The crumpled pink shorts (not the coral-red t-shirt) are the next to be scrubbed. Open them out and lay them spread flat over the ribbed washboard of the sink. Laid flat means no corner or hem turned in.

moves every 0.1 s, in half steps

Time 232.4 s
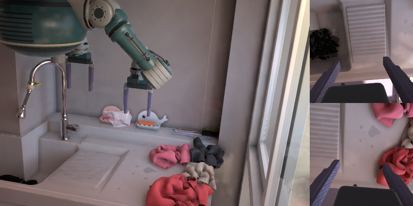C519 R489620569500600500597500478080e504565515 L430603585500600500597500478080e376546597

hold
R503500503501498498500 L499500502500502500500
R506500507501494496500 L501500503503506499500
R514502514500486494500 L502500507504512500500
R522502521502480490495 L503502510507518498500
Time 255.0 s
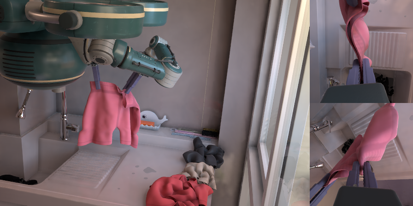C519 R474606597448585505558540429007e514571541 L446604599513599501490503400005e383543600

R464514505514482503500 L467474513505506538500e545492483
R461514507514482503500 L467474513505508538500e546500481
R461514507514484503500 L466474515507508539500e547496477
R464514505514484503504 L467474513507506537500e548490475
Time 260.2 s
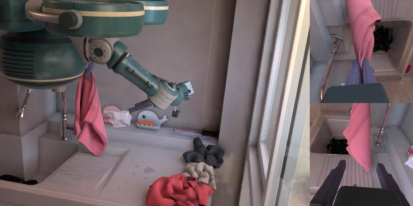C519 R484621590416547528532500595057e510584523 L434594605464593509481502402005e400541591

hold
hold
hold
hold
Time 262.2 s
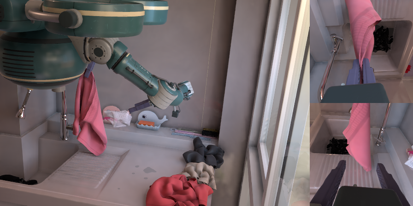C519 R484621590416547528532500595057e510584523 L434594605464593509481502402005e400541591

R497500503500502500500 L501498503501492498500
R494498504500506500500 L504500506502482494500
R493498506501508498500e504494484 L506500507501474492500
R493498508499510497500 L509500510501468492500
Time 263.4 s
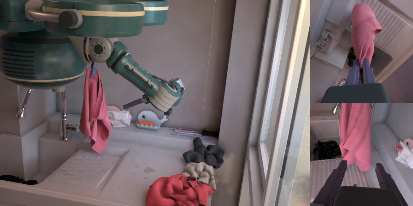C519 R479620595425550543550501586053e510584515 L439594610481598494543503410005e399541592

R489496511501512498500 L512498513502460488500
R490496509500512500500 L512498513502462488500
R490496509500512500500 L512498513502462488500
R492498510499512497497 L512500513501462487500
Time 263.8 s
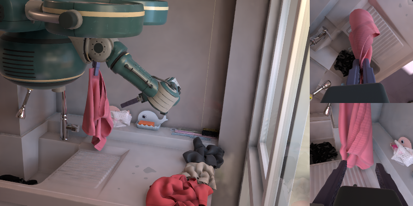C519 R477619597429550549557500582053e510583512 L441594613491599491566500425005e397542594

R491496512499512497500 L511498515501462487500
R490496509498512499500 L511498515502462488500
R490496509500512500500 L511498515502460490500
R490498509500512500500 L511500515502460488500
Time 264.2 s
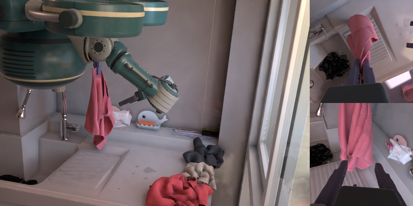C519 R475619599434552555564500577050e510583511 L443594615501600491584494445005e394542596

R492496510501512498500 L511498515502462488500e481498512
R490498509499512497500 L511498515502462488500e479496511
R492496510499512497497 L513498516501462487500
R492498510498510499500e505490498 L511498515500464489500
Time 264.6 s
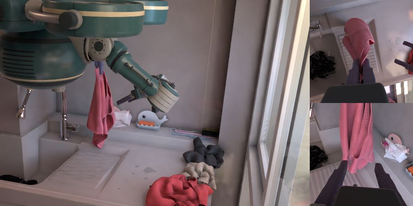C519 R473618601440553560570500571050e510582509 L446594618511599494594488469005e390542598

R493496508500508500500 L510498514502470490500
R493496506500506500497 L506498511503478493500
R497498503500506500500 L504498506501484496500
hold
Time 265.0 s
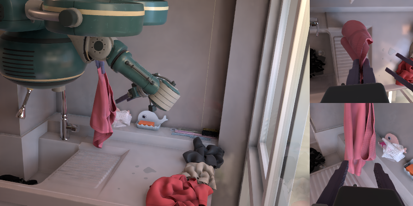C519 R472617602443553563574500567047e511581509 L447594621517599497597483485005e387543599

R500500500
hold
hold
L499500502
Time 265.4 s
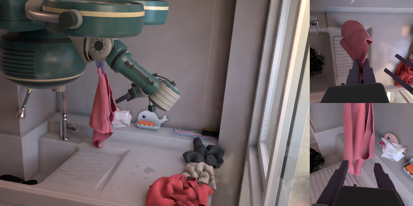C519 R472617602443553563574500567047e511581509 L447594621517599497598483486005e387543599

hold
hold
L500498500
hold
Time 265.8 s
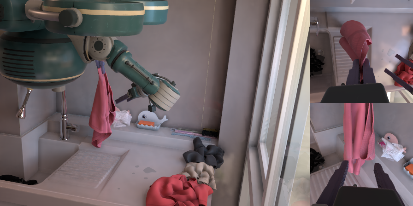C519 R472617602443553563574500567047e511581509 L447594621517599497598483486005e387543599

hold
hold
hold
hold
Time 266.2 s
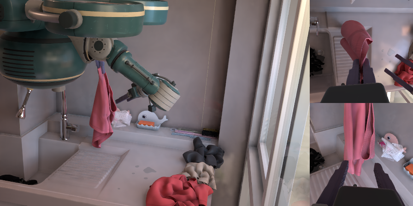C519 R472617602443553563574500567047e511581509 L447594621517599497598483486005e387543599

hold
hold
hold
hold
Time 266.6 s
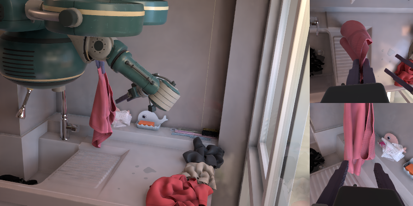C519 R472617602443553563574500567047e511581509 L447594621517599497598483486005e387543599

hold
hold
hold
L500500500502498501500
